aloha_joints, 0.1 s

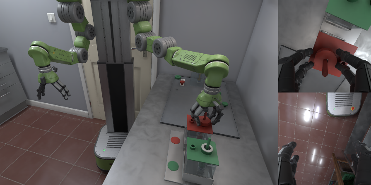R joints 13 -40 72 86 105 165 1, 373 -265 972, 0 0 -100, 0 100 0, 126, tips 18 -74 147, 18 74 147, -18 74 147, -18 -74 147. L joints 33 26 55 16 140 117 -155, 547 504 965, 1 1 -100, 14 -99 -1, 51, tips 18 33 147, 18 -34 146, -18 -34 147, -18 33 146. Torso joints 776. Base. Camera 1124 243 1454, -85 -4 -52, -4 100 -1
[0.580, 0.450, 0.954, 0.280, 2.449, 2.051, -2.698, 0.41, 0.018, 0.033, 0.147, 0.018, -0.034, 0.146, -0.018, -0.034, 0.147, -0.018, 0.033, 0.146, 0.232, -0.694, 1.264, 1.495, 1.828, 2.880, 0.025, 1.00, 0.018, -0.074, 0.147, 0.018, 0.074, 0.147, -0.018, 0.074, 0.147, -0.018, -0.074, 0.147, 0.776, 0.000, 0.000, 0.000]

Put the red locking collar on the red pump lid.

[0.582, 0.466, 0.930, 0.303, 2.432, 2.086, -2.511, 0.41, 0.018, 0.034, 0.147, 0.018, -0.034, 0.146, -0.018, -0.034, 0.147, -0.018, 0.035, 0.146, 0.232, -0.692, 1.263, 1.494, 1.828, 2.880, 0.025, 1.00, 0.018, -0.074, 0.147, 0.018, 0.074, 0.147, -0.018, 0.074, 0.147, -0.018, -0.074, 0.147, 0.776, 0.000, 0.000, 0.000]
